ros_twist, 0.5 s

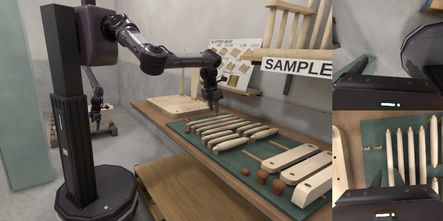R 343 -608 856, 29 -12 -95, -41 -91 -1, 32. L 188 268 575, -1 23 -97, -29 -93 -22, 110. Base. Camera -567 -951 1162, 77 55 -32, 59 -80 3

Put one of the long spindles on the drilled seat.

right_twist: {linear: {x: -0.015, y: -0.011, z: -0.016}, angular: {x: 0.05, y: 0.15, z: -0.02}}
right_gripper: {position: 0.032}
left_twist: {linear: {x: 0.000, y: 0.000, z: 0.000}, angular: {x: 0.00, y: 0.00, z: 0.00}}
left_gripper: {position: 0.110}
cmd_vel: {linear: {x: 0.000, y: 0.000}, angular: {z: 0.000}}
